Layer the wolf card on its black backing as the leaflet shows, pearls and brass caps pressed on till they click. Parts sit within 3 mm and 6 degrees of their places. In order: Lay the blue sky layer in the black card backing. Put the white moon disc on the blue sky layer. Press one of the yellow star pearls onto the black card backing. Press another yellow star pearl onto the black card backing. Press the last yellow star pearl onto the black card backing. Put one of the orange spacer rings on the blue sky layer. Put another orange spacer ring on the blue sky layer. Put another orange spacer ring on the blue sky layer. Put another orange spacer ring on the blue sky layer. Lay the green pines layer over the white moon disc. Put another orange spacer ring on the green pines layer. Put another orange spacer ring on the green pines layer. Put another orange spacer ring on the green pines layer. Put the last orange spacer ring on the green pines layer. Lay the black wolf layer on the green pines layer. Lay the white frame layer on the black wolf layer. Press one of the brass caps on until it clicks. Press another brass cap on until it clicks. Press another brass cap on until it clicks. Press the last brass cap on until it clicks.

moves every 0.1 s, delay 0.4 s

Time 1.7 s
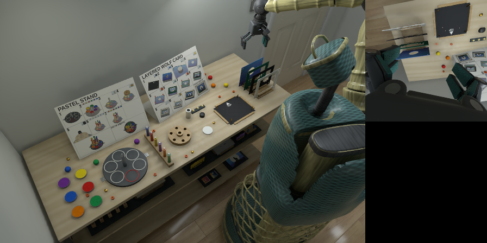C550 R600731586500600501402500482112e700638530

hold
B500500497
B500500489
B500500479
B500500468
R502500500 B500500458
B500500450
B500500442
B500500435
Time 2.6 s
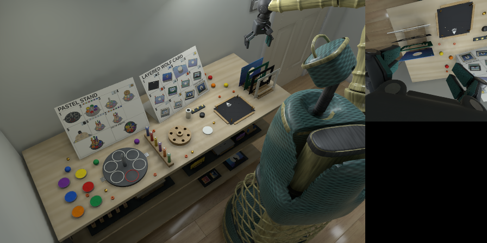C550 R607731588500600501401500487112e703638528

B500500429
R501499500 B500500426
B500500423
B500500422
B500500422
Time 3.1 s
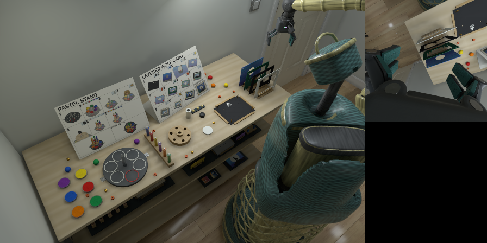C550 R642731592500600501400500508112e722638514

B500500424
B500500428
B500500433
R499500500 B500500439
B500500446
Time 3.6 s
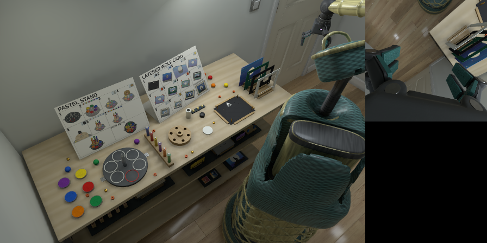C550 R689731586500600501407500537112e742638488

R499500500 B500500455
B500500464
R498500501 B500500474
B500500485
R498500502 B499500495
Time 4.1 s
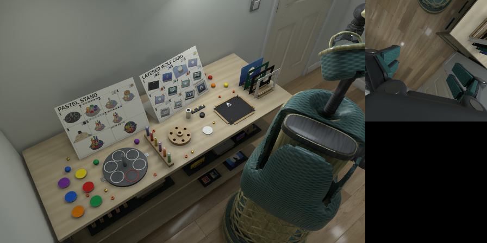C550 R723731571500600501418500558112e752638462

B494500500
R499500500 B485500501
B476500501
B468500501
B460500500
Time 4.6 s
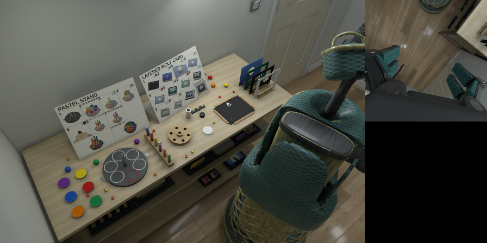C550 R732731566500600501423500563112e754638453

B452500500
B446500501
B441500501
B436500500
B433500500
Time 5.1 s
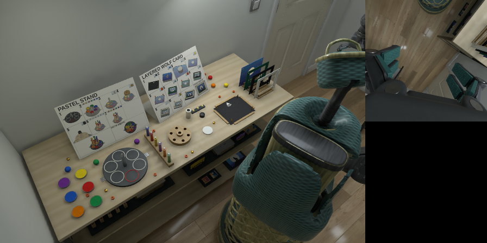C550 R721731553500600500422500563112e745638442

B432500501
B432500501
B433500500
B435500500
B439500500
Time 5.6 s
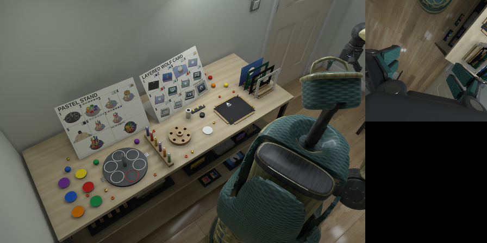C550 R699731525500600501422500563112e724638416

B444500501
B450500501
B457500500
B465500500
B473500500
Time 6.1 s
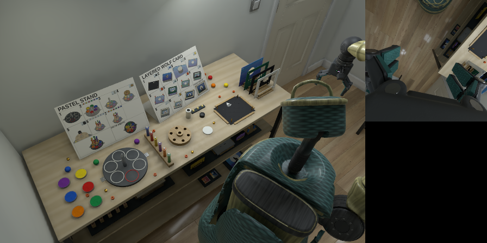C550 R676731498500600501422500563112e701638388

B482500500
B491500500
B498500503
B500500508
B500500516
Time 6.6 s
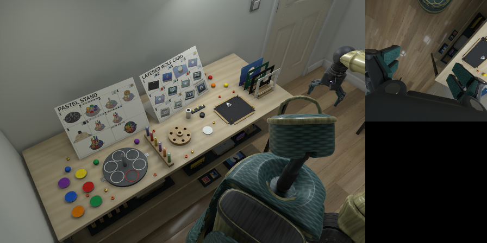C550 R664731482500600501422500563112e687638371

B501500524
B501500531
R499501502 B500500538
B500500545
R498499500 B501500552
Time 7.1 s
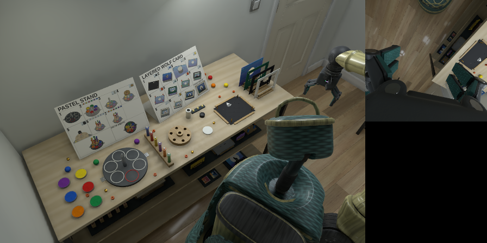C550 R658731484500600501420500560112e685638372

B500500557
B500500562
B500500567
B500500572
R499500500 B500500575
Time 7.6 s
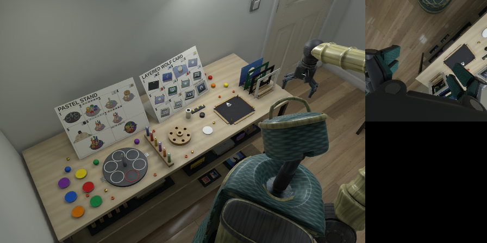C550 R634731497500600501411500546112e680638389

B500500578
B500500580
R499500500 B500500581
R499500500 B500500582
B500500582
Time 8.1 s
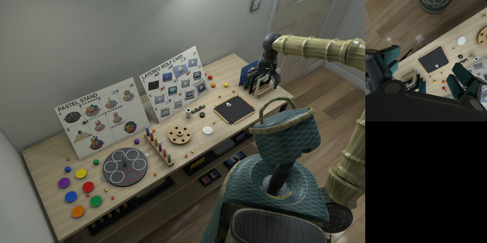C550 R592731507500600500402500520112e666638415

B500500582
B500500580
B500500577
B500500574
B500500571
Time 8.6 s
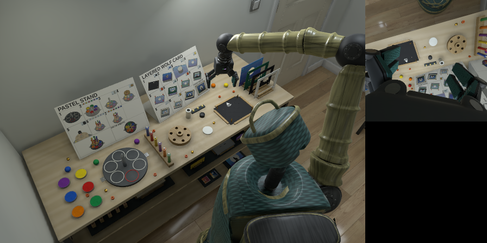C550 R542731504500600500401500489112e641638439

B500500567
B500500562
B500500556
B500500551
R501500500 B500500545
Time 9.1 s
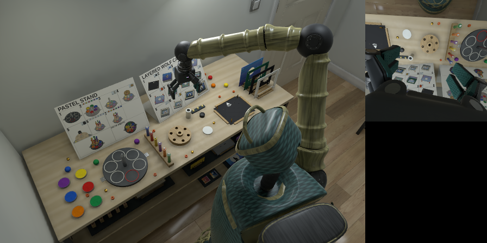C550 R503731490500600500407500463112e612638454

B500500537
B500500530
R501499501 B500500523
B500500516
R501500501 B500500508
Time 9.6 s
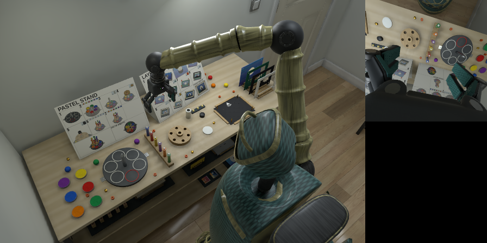C550 R473731470500600501417500444112e589638460

R501500500
hold
hold
hold
R504502505502502500460
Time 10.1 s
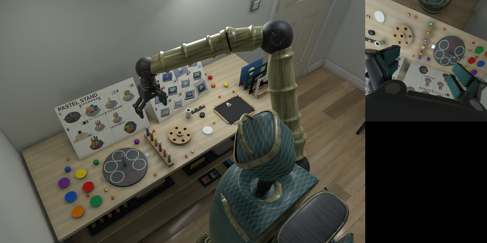C550 R466731464500600500421500438112e581638460

R511505511504504499460
R520509520507506499460
R528513529510510498460e512490486
R536516536513512498460e511488481
R540518541515513497469e508486476
R542519543516515497500e502487473
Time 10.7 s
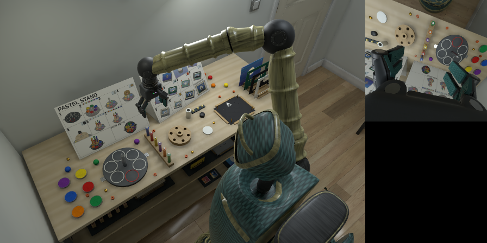C550 R468732467500600503419502441089e582636459

R541519543516515497500e496489472
R541519543516514497500e489491472
R542519543516514497500e482492472
R542519543516515497500e475495473
R542518543516515497500e468499475
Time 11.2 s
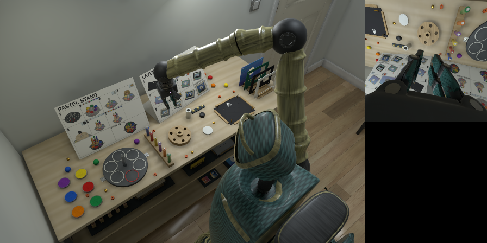C550 R487741487507596526409517463024e587630449

R542518543516515497500e462503478
R542518542517515497500e456508482
R542519542517514496500e451514487
R541519542516514496500e447519492
R541519543516515497500e446524499
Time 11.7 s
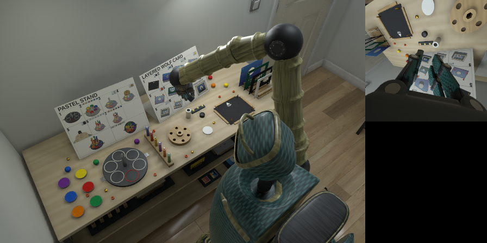C550 R508751509520586546404526493024e577627436

R541519542516515497500e459526516
R541519542516514497500e466528526
R542519543516514497500e475529537
R541519542517514496500e476533540
R541520542517514497500e471539537
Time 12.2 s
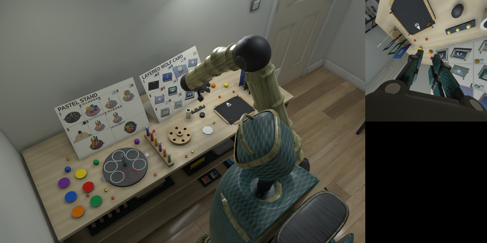C550 R533763535541567561409528531024e552636432

R541520542516514497500e470543536
R541519542516514497500e475545538
R541518540515514497500e483545539
R539517536513512497500e490542538
R533515530510508498500e496534532
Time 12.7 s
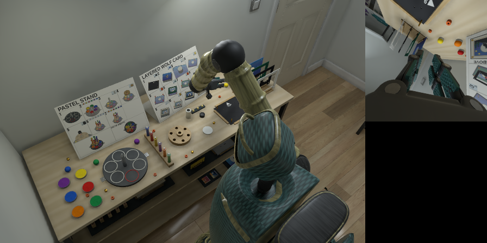C550 R556774559562546564423518561024e538652451

R527511524507505498500e500525525
R519507516
R512505509501501500500
R506502503
hold
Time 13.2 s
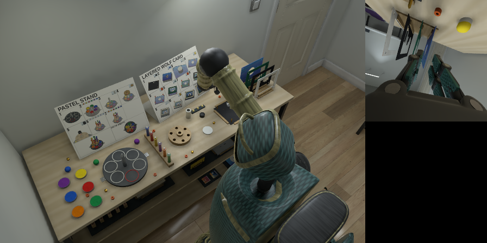C550 R577783580578528556440504580024e531674471

hold
hold
hold
hold
R499499500
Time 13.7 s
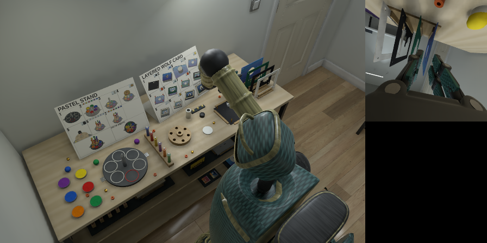C550 R583785585579526555443502582024e532678477

R497499500
hold
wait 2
R505502504
R510503508
R514505512
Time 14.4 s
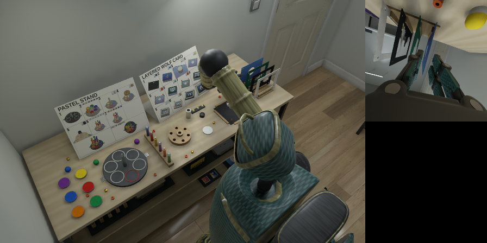C550 R583785585579526555442502582024e532678476

R516505513e508507513
R512504510e508505510
R508502505e504503506
R504501502e501502503
R503500501e501501502
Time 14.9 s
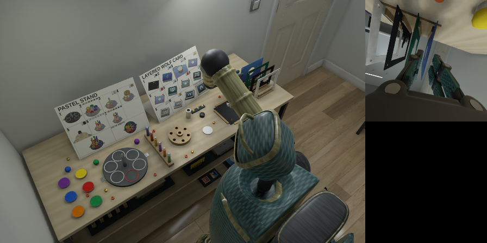C550 R587787589579526555443502582024e534680479

R503500501e501501501
Re501500501
hold
R499499499500500499476
hold
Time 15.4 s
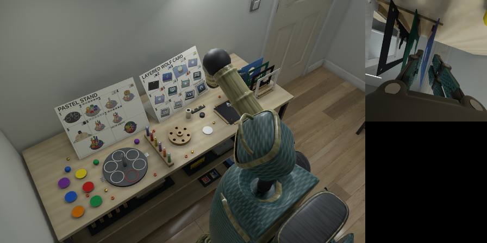C550 R591788592579526555443502582024e536682483

R500500500500500500500
R500499500
R499499500
hold
hold
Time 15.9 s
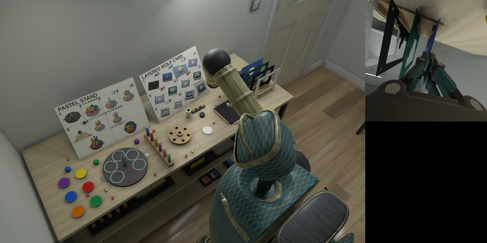C550 R591788592579526555443503582001e536682483

R499491500
R497482499
R489477493
R479478486e496483481
R465485476e489485476
R455492468e481490472
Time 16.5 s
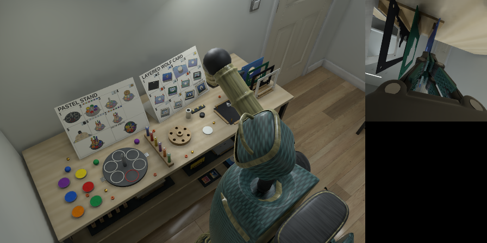C550 R591786592579526555443503582001e536681482

R448495464e478493470
R446496463e478494469
R447497462498501499500e487491475
R451498461495500497500e501486485
R466499464486498493500e509485492
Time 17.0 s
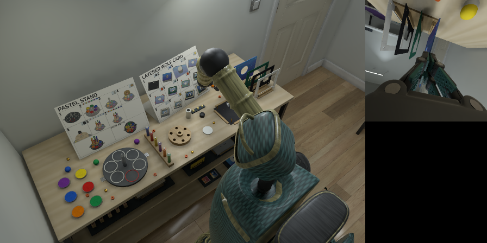C550 R574778580579526556442502581001e531673471

R482502467477497489500e510487496
R495503471471496486500e514488503
R505504475468496484500e518489508
R509505476467496484500e519492511
R509505476467495484500e518494512
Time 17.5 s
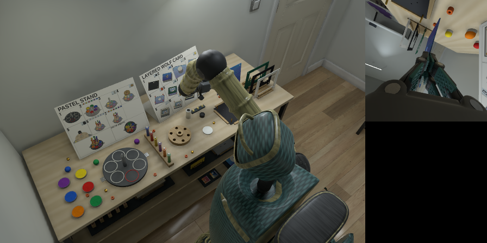C550 R550776559580528553441519578001e527667459

R509504476468495483500e516496512
R510504476468496483500e514498512
R510505477468496484500e505501506
R510505478469496484500
R507507480473496486500
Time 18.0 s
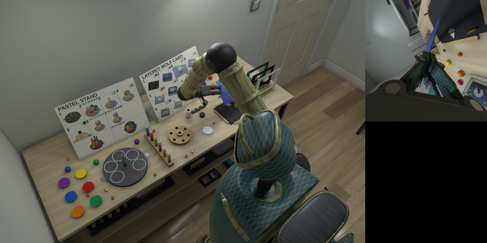C550 R553779545584531543450574544001e536661462

R505510485479497490500
R504512492488499494500
R502512496495500497500
R500508498498500499500
hold
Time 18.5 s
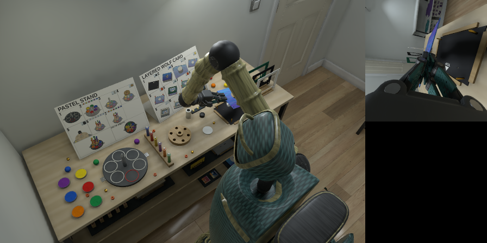C550 R557782534590528535473596492001e539661466

hold
hold
hold
hold
hold
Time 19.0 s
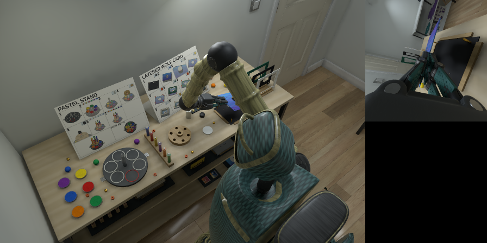C550 R558786532591527533477596484001e538665468

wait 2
R500506500e499505504
R499512500501499499500e496510507
R500515501e493512506
R500514500501500500500e493511505
R499511499e495508504
R500509500e496507504
R500510500e496508504
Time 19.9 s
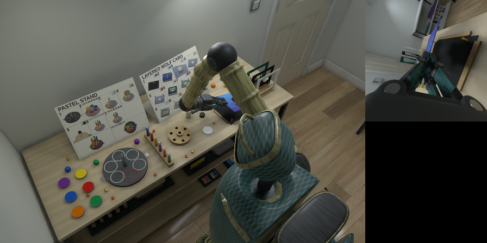C550 R558789532591526533478596485001e538667470

R500511500e496509505
R500511500e496509505
R500510500e496508504
Re498504502
R500501499
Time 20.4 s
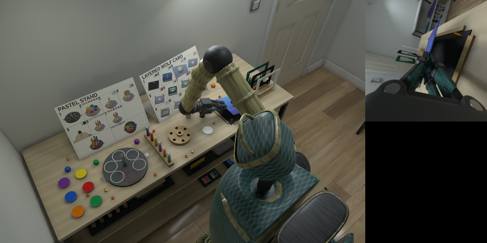C550 R558795532591526534478596486001e535672472

R500500499
hold
R499500500500500500510
R500501500498500503506
R500502499496500506500
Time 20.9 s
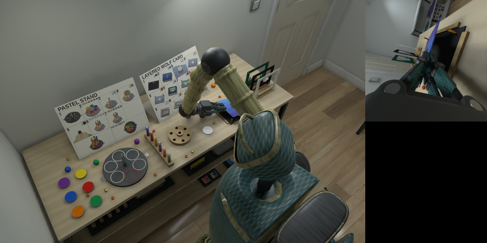C550 R558800532591526534478596486001e533675474

R499505499494500509500
R497507498492500511500e528487511
R497507498492500512500e532486513
R497505498492500512500e533486512
R497503498492500512500
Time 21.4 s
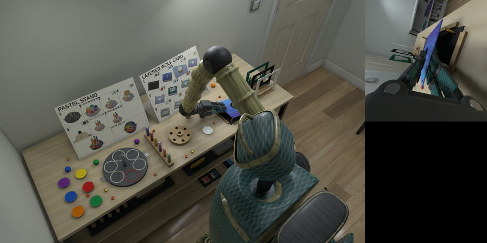C550 R558800532589531533473595483012e536673475

R497502498492500512500
R499499498492500512500
R500498498491500512500
R499496498491500512500e544490511
R498496499492500512500e543493511
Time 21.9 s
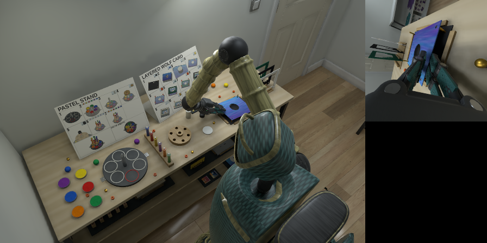C550 R556804531580554527454583469012e552666481

R498498499494500510500e535496509
R498501499495500507500
R498504499497500504500
R499506499
R499506499
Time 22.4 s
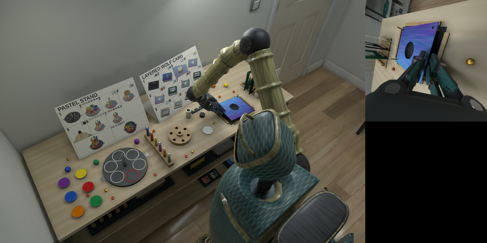C550 R555802531565574517438565456012e574660487

R500504500
hold
hold
hold
R499500500
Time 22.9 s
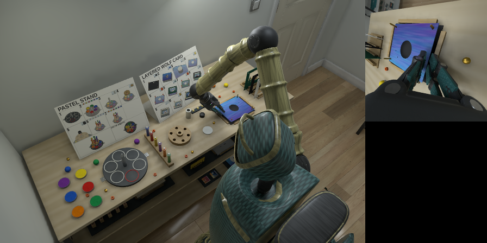C550 R555804530560579513434559454012e580660489

R498500500
hold
hold
hold
R496493498
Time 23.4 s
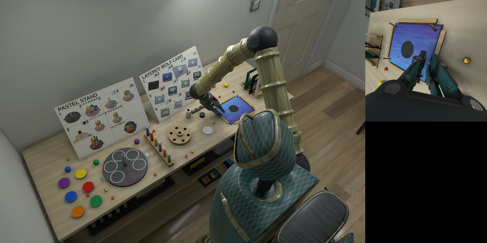C550 R555804530560579513433558454012e580660489

R490486494500502502540
R484480485500506509540e521486492
R482477475500510515540e538481490
R480478465501514522540e550479488
R479485459500517527527e558482489
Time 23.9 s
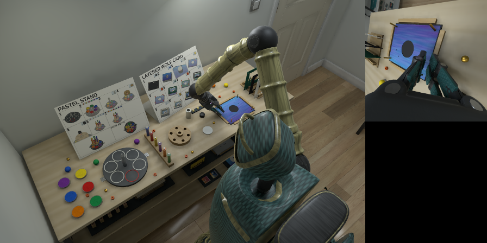C550 R553803530560579513433558454012e579660489

R479498459500517528500e552490494
R482510463500516525500e539497498
R485517470499513520500e524501501
R490519478499510515500e511503504
R495517487500506509500e502504505
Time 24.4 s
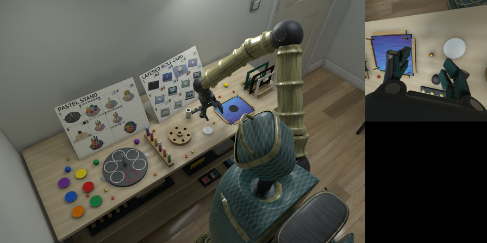C550 R542793513528596503408528473078e599650483

R498514494500502504500e498504505
R499508497e498504503
Re500501501
hold
hold
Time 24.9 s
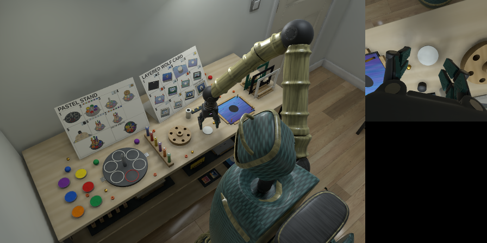C550 R537802501501600501400501491078e609650483

hold
hold
R500500500
hold
hold
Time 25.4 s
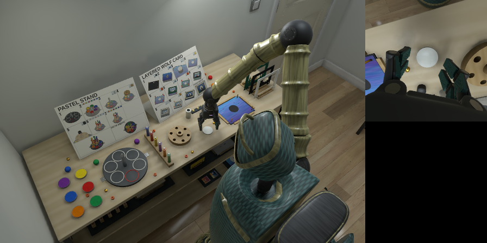C550 R537803500500600500400501491078e608651483

R500507499500500501494
R500513498
R500513498
R500510499
R500506499
R500503499500500500478
hold
